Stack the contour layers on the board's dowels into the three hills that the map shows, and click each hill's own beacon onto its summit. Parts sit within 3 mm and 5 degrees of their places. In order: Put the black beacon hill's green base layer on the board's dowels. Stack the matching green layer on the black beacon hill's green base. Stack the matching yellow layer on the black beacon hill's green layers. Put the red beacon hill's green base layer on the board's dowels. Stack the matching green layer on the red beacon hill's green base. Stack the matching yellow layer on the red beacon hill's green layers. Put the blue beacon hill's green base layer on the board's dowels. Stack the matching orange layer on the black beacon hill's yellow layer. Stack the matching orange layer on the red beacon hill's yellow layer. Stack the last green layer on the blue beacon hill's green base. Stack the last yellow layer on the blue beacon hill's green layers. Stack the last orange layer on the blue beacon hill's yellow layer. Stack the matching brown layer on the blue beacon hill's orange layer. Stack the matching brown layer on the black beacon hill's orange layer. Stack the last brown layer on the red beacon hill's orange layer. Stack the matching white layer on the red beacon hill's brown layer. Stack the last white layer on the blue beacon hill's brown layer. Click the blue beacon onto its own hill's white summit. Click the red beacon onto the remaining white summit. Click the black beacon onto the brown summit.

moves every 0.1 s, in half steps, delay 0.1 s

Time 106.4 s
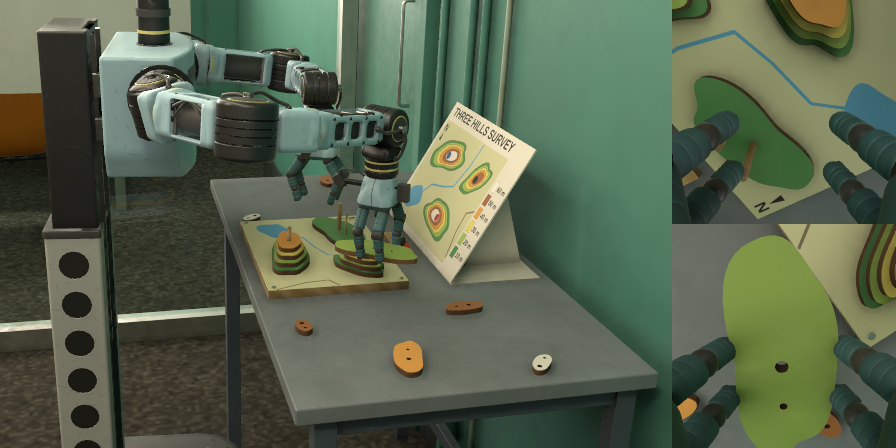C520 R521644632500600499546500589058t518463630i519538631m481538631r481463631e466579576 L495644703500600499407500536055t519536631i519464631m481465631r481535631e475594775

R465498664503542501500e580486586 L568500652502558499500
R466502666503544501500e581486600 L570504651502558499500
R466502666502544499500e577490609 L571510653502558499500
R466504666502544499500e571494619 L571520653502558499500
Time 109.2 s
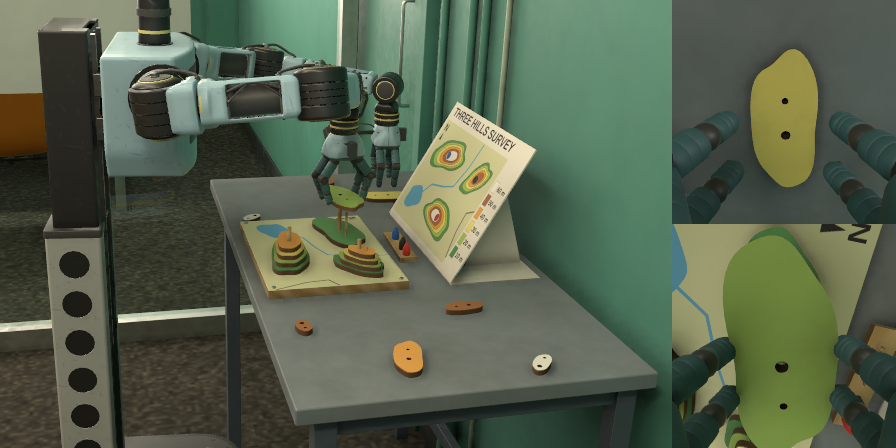C520 R507645707500600500592500540058t518463630i519538631m481538631r481463631e494577632 L534659784500600500489500599056t519536631i519464631m481465631r481535631e459595797

R496508497
R496510497
R499510498
R499510498499500498500
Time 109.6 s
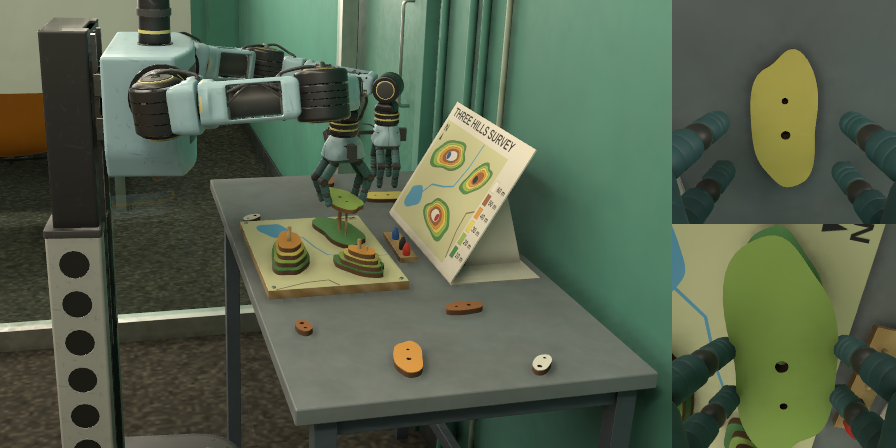C520 R506647707500600500592500540058t518463630i519538631m481538631r481463631e494577632 L534659784500600500489500599068t519542631i519458631m481458631r481541631e459595797

R499510498 Lm500499500
R498508496
R496506497
R496502497502500499500
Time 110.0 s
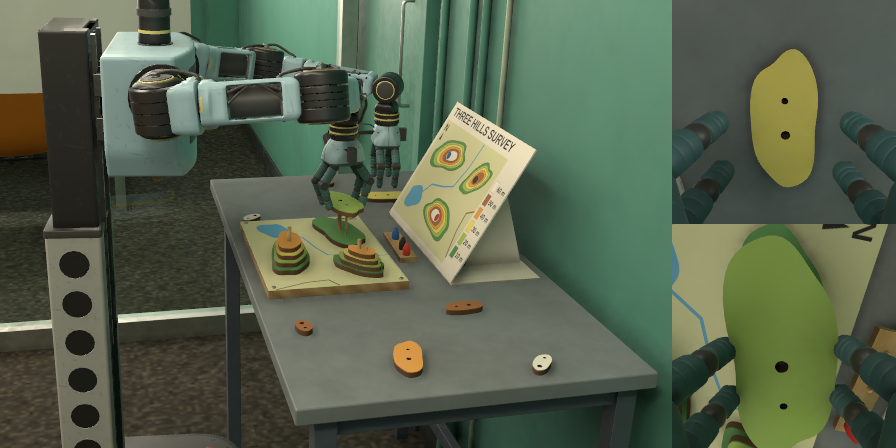C520 R507649707501600499592500540058t518463630i519538631m481538631r481463631e494578633 L534659785500600500489500599069t519543631i519458631m481458631r481542631e459595797

hold
hold
hold
R499508498
R499516498e500504504
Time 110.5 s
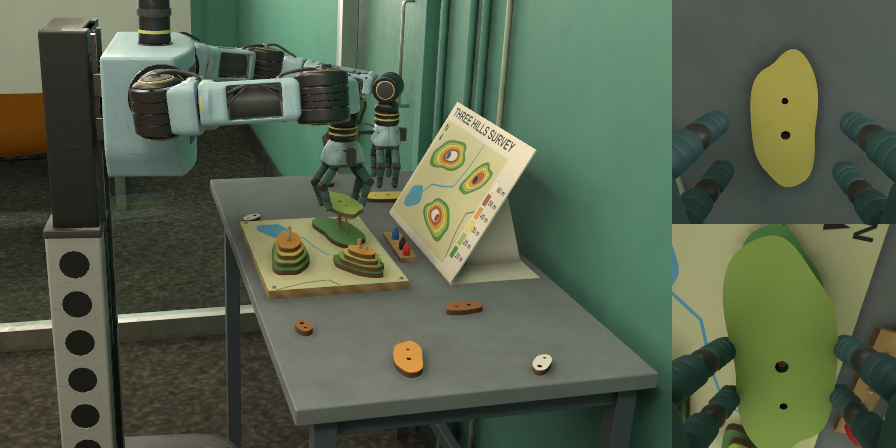C520 R506649707501600500592499540058t518463630i519538631m481538631r481463631e494579633 L534659785500600500489500599069t519543631i519458631m481458631r481542631e459595797

R499528498e500508504
R498534496
R498538496
R498540496
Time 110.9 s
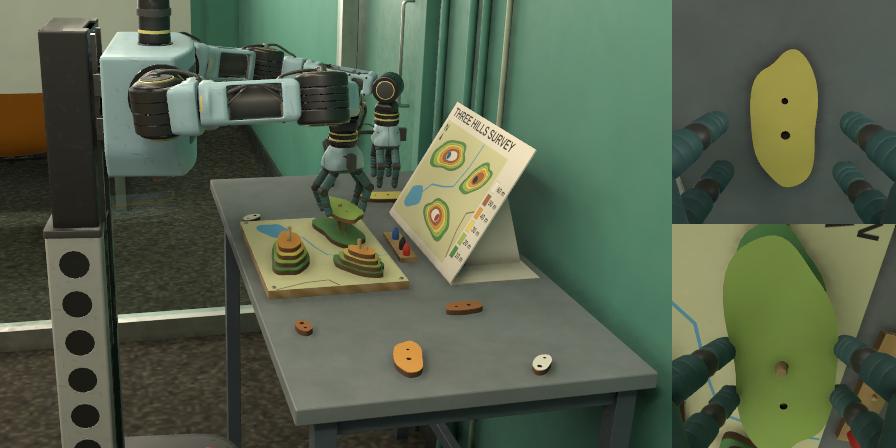C520 R507653707501600500592499540058t518463630i519538631m481538631r481463631e494580633 L534659785500600500489500599069t519543631i519458631m481458631r481542631e459595797

R497542499
R497540499
R499534498
R498524496t501527494m499455483r499543485
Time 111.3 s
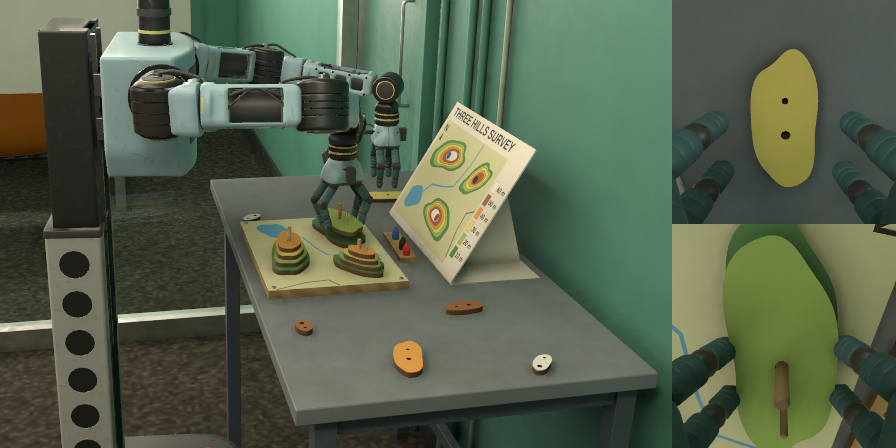C520 R507660707501600500592499540058t518463630i519538631m481538631r481463631e494583634 L534659784500600500489500599069t519543631i519458631m481458631r481542631e459595797

hold
hold
hold
L499514498r500501500e510500493
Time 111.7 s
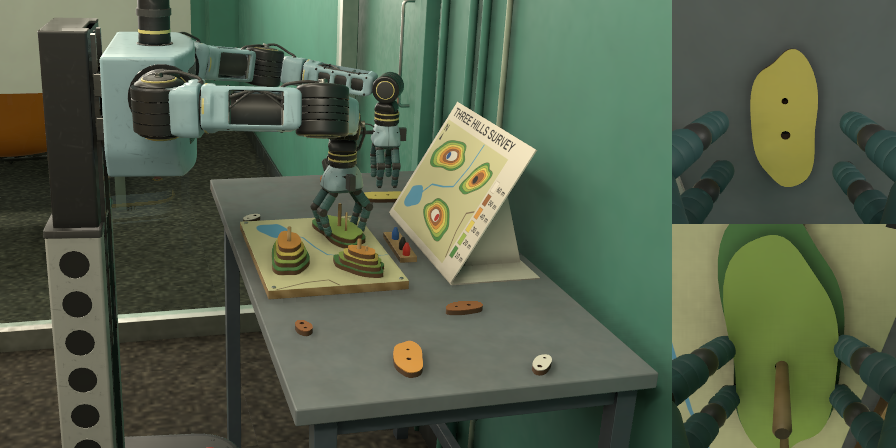C520 R507663707501600500592499540058t519463630i519538631m481538631r481463631e494585634 L534659785500600500489500599069t519543631i519458631m481458631r481542631e459595797

L502530499
L502546499
L502552499
L499546498
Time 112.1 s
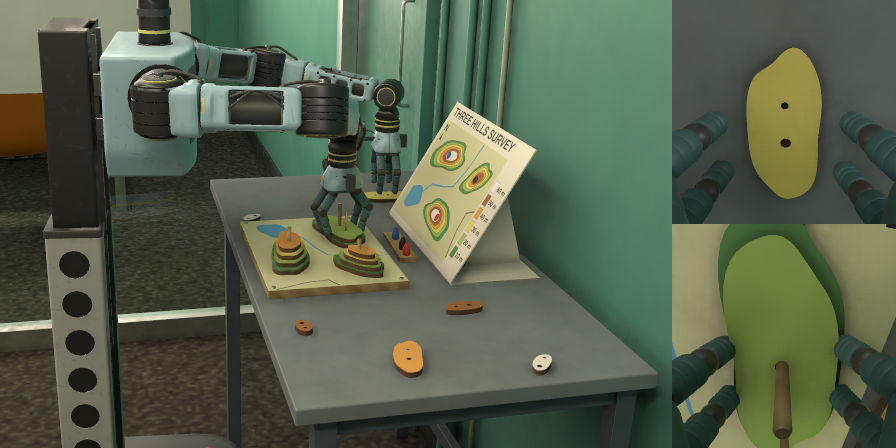C520 R507663707501600500592499540058t519463630i519538631m481538631r481463631e494585634 L535664785500600500489500599069t519543631i519458631m481458631r481542631e460596796

L499534498
L498520496
hold
hold
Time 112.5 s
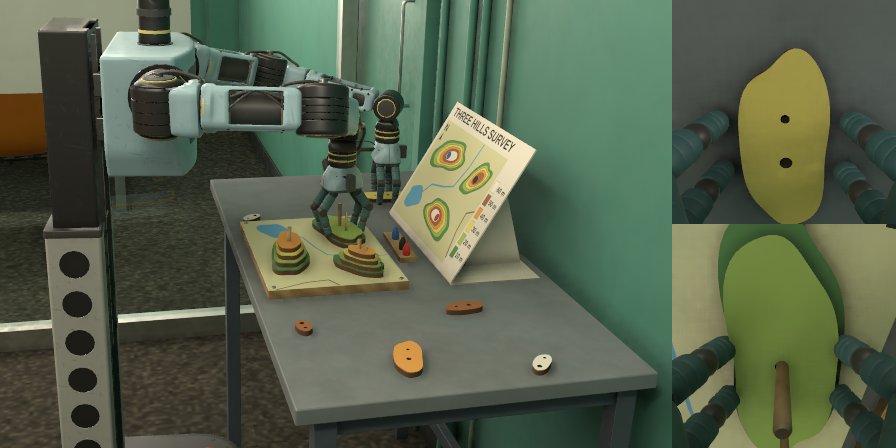C520 R507663707501600500592499540058t519463630i519538631m481538631r481463631e494585634 L535670785500600500489500599069t519543631i519458631m481458631r481542631e460599795

Li500499500m500499500
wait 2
Rt500514498i500475495m500475495r500523495 Lt500488500i500512500m500512500r500487500
R499500498501500502500t500499500i500499500m500499500r500499500
Rt500498500i500502500m500502500r500498500 Lt500488500i500512500m500512500r500488500
Rt500496500i500504500m500504500r500496500 L497500499t500492500i500508500m500508500
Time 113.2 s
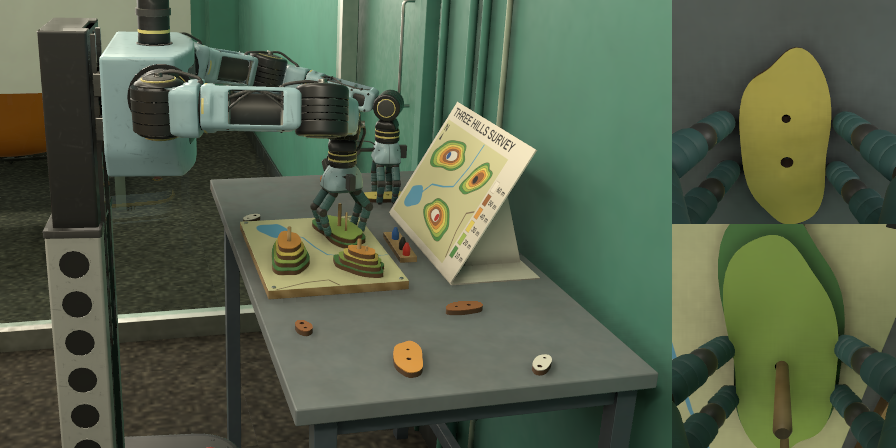C520 R507663707501600500592499540060t519462630i519539631m481539631r481462631e494585634 L535670784500600500489500599056t519536631i519464631m481464631r481535631e461599795

Rt500491500i500509500m500508500r500492500 L497492499t500490498i500517497m500517497r500484497
R499496498t500491500i500509500m500509500r500492500 L497476499t500479495i500533490m500533490r500468490
R499486498t500495500i500505500m500505500r500495500 L496444497t500471490i500544481m500544481r500457481
R497470499i500501500m500501500 L496410493500496500500
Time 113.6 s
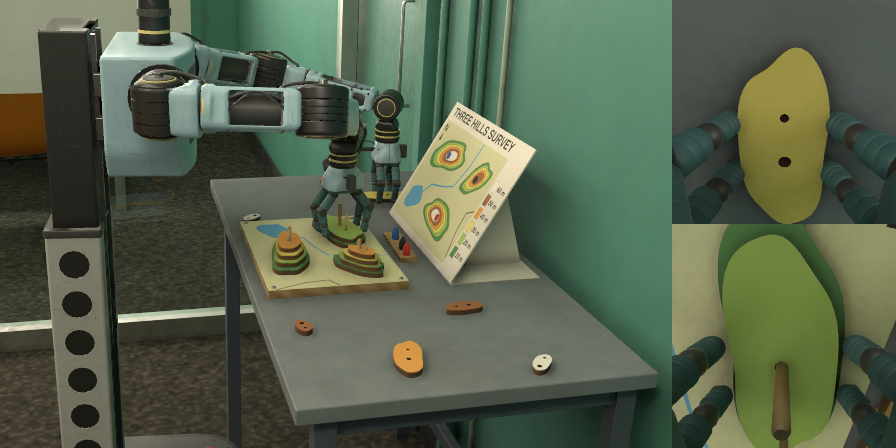C520 R507663707500600500592500540076t519454631i519546631m481546631r481455631e494585634 L535669785500600500490500599050t519533631i519466631m481466631r481532631e460598795

R496440497i500499500 L490388478500486500500
R496416497m500499500e499458494 L483382459500474500500t500473491e499456512
R498406496e497452495 L473398433498456501500e498462508
R498414496498500501500 L467420409498440501500
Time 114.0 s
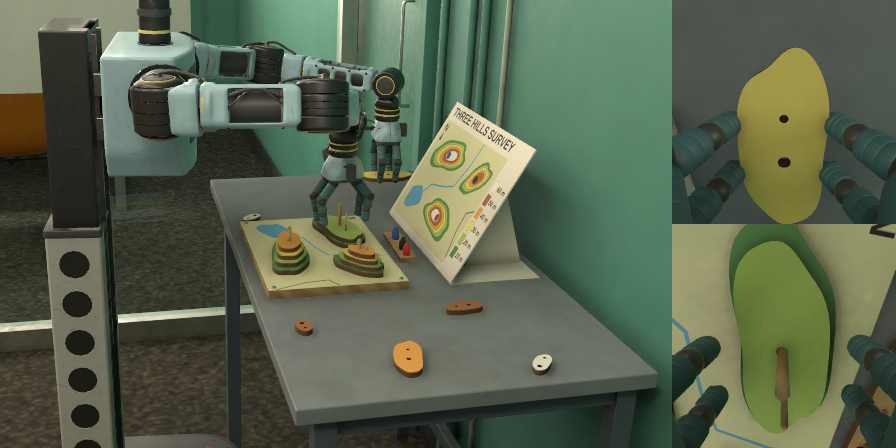C520 R507655707500600501592499540079t519453631i519548631m481548631r481453631e494581633 L534654782500600500483500599049t519532631i519466631m481466631r481531631e459593798

R500440487 L461452394499428503500
R505468470498504501500 L459476386499424503500
R512488437500506500500 L457492382499422503500
R519496404500510500500 L456500380498420501500
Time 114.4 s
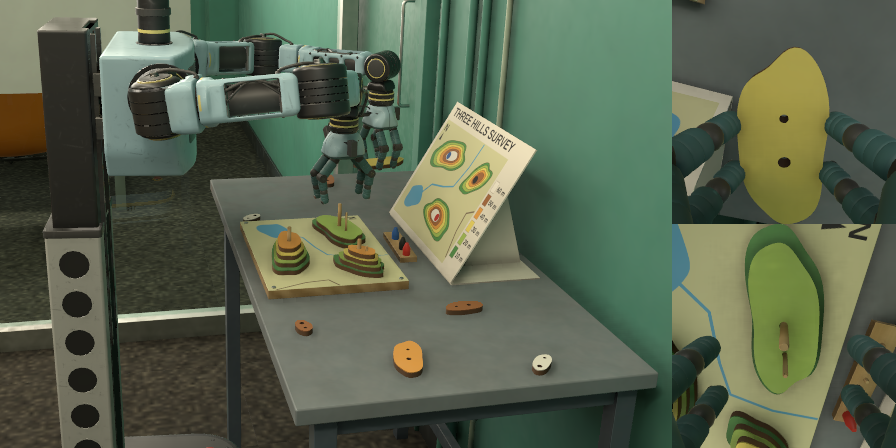C520 R507644705500600500592500539078t519453631i519547631m481547631r481453631e494576631 L529644767500600500450500586049t519532631i519466631m481466631r481531631e459590798

R523498370500512500500e483494384 L455502379498420501500e523504479
R526498350500514500500e471496370 L455502379500420500500
R527500338498516501500e460496370 L455502379500420500500
R527500335498516501500e449502371 L456504380498420501500
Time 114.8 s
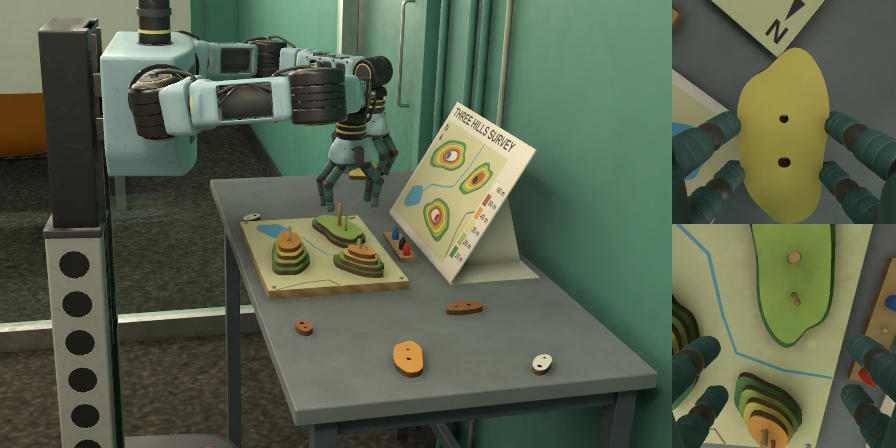C520 R510644688500600501594499534078t519453631i519547631m481547631r481453631e491575614 L522644748500600500417500556049t519532631i519466631m481466631r481531631e462590795

R529500335498516501500e438504377 L456504380498420501500
R529500335498516501500 L455504383498420501500
R529500335498516501500 L455502383498420501500
R527504335498518501500 L457502387497422499500
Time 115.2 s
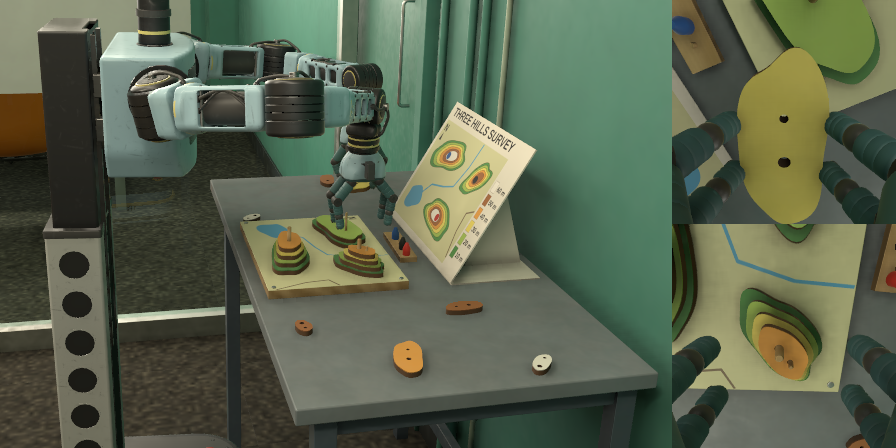C520 R515643661500600501597499525078t519453631i519547631m481547631r481453631e482575593 L515645729500600500401500515049t519532631i519466631m481466631r481531631e467592788

R527510335498518501500 L459502395497428499500
R527520335498516501500e427518432 L464504408500436500500
R529528335498516501500e435514446 L473502433500454500500
R529534335497516499500e440514455 L483502459500470500500
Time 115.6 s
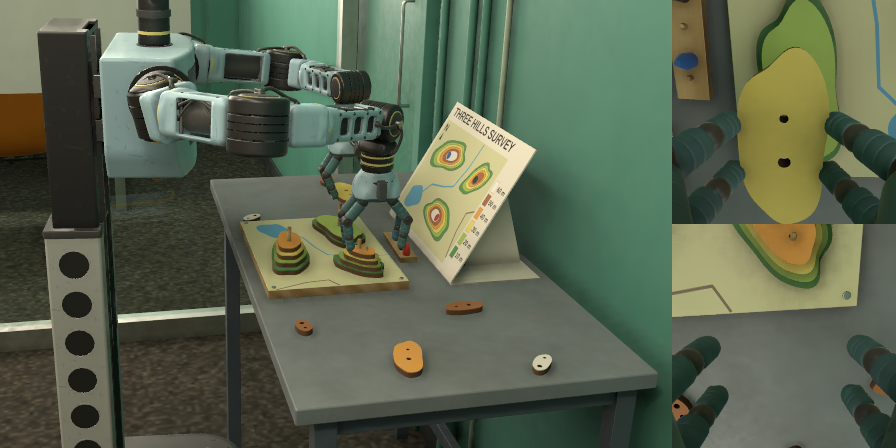C520 R520645635500600501599500516078t519453631i519547631m481547631r481453631e469579578 L509645711500600500404500473049t519532631i519466631m481466631r481531631e473594779

R530536336497516499500e446520463 L491500482
R528538337497516499500e458522473
R528540337497516499500e470518482
R528540337496516500500 L498498501
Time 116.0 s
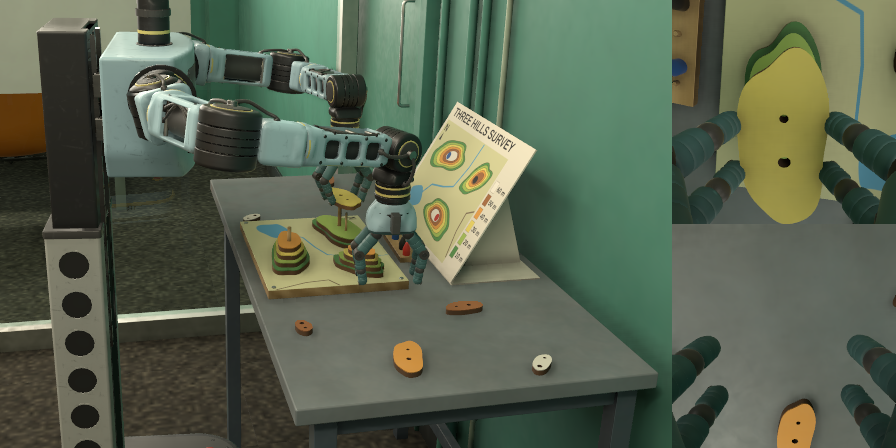C520 R525651608500600502600500507078t519453631i519547631m481547631r481453631e459581571 L507646706500600501408500461049t519532631i519466631m481466631r481531631e474594775

R525538348496516500500
R521534366497514499500
R516524403497510499500
R510514438
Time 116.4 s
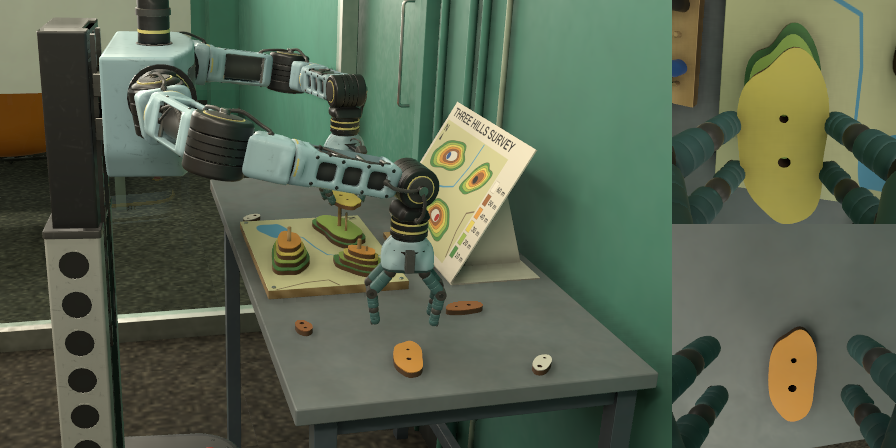C520 R530657583499600501600501498078t519453631i519547631m481547631r481453631e457584570 L507645706500600500408500461049t519532631i519466631m481466631r481531631e474594775

R505506470
hold
R498500496
hold
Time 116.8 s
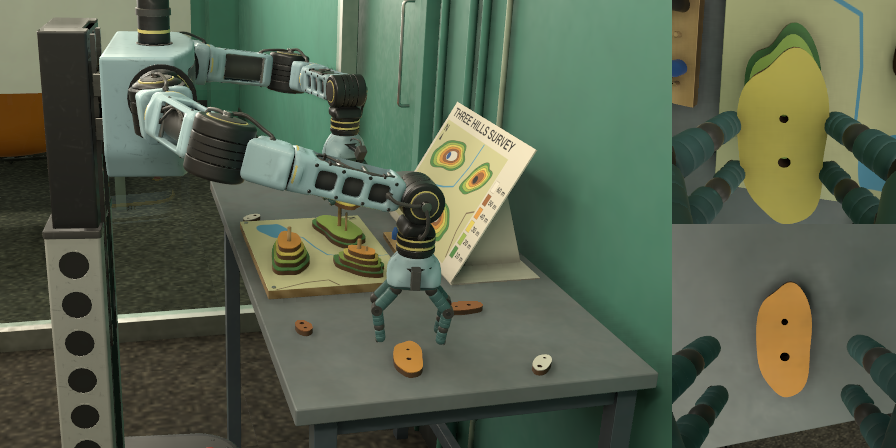C520 R531659576499600501600501496078t519453631i519547631m481547631r481453631e457584570 L507645706500600500408500461049t519532631i519466631m481466631r481531631e474594775

hold
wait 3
R497496506 L498500505
L497500506
hold
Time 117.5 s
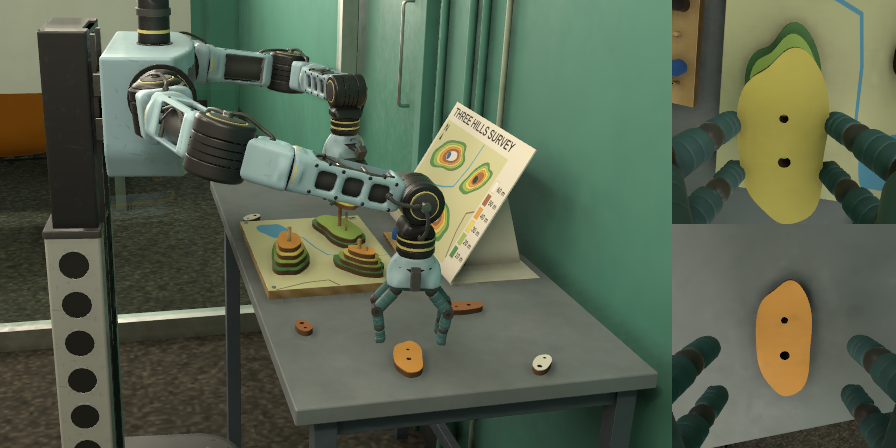C520 R531659575500600500600500496078t519453631i519547631m481547631r481453631e457584570 L507646706500600500408500461049t519532631i519466631m481466631r481531631e474594775

hold
hold
Rt500505500i500496500m500496500r500504500 L498502501500498500500
Rt500506500i500495500m500495500r500506500 L496504502500496500500
Rt500506500i500495500m500495500 L496506502
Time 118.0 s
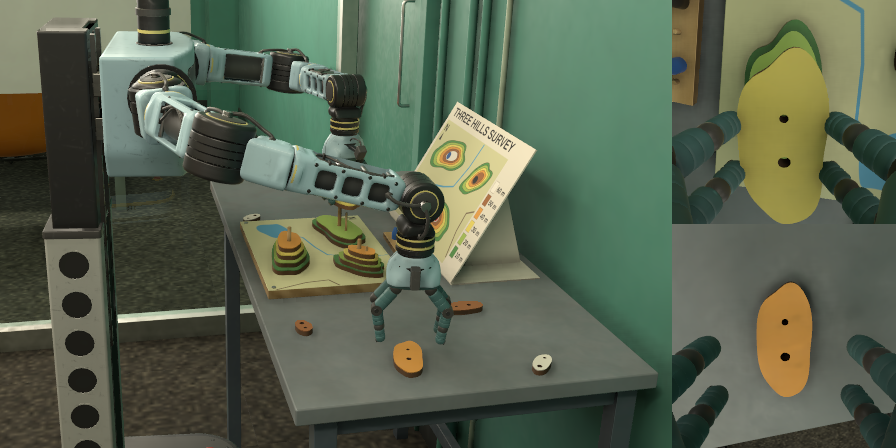C520 R531659576500600500600500496077t519454631i519547631m481547631r481454631e457584570 L507646706500600500408500461049t519532631i519466631m481466631r481531631e474594775

Rt500506500i500495500m500495500r500505500 L496508502
Ri500495500m500495500r500505500 L496510502
Ri500496500m500496500 L498512501
Rt500511499i500484498m500483498r500517498 L498510501
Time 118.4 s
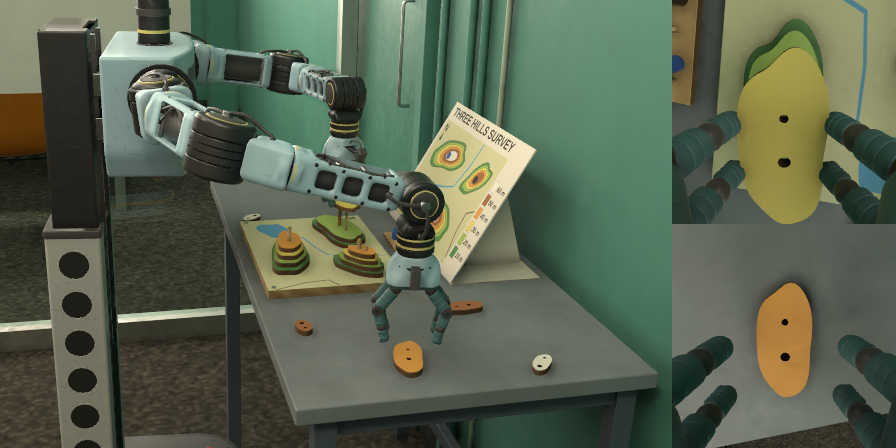C520 R531659576500600500600500496063t519461631i519541631m481541631r481460631e457584570 L507647706500600500409500459049t519532631i519466631m481466631r481531631e474595775

Rt500504500i500495500m500495500r500505500 L498508501
Rt500498500i500501500m500501500r500498500 L496506502
Rt500494501r500493501
hold
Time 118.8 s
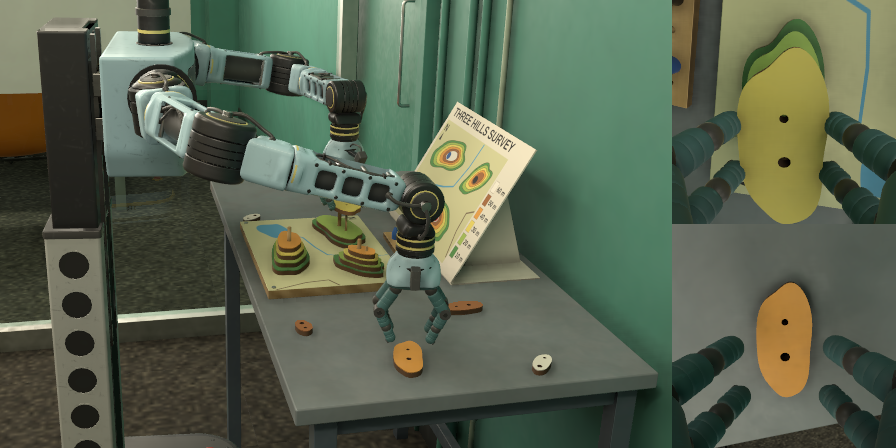C520 R531659576500600500600500496051t519466630i519533631m481533631r481468631e457584570 L507649706500600500409500460049t519532631i519466631m481466631r481531631e474596775

hold
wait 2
L498506501
L498516501
L498524501
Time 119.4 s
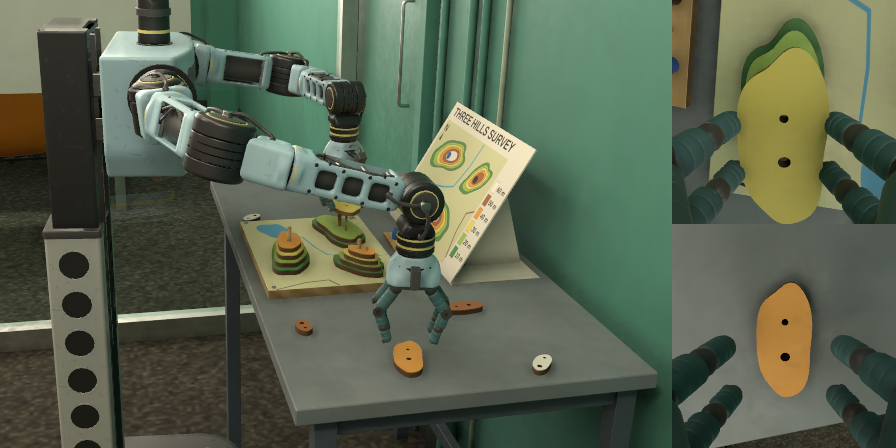C520 R531659576500600500600500496059t519462631i519537631m481537631r481463631e457584570 L507649706500600500409500460049t519532631i519466631m481466631r481531631e474596775

L496528502
L496530502
L496532502
L499534503
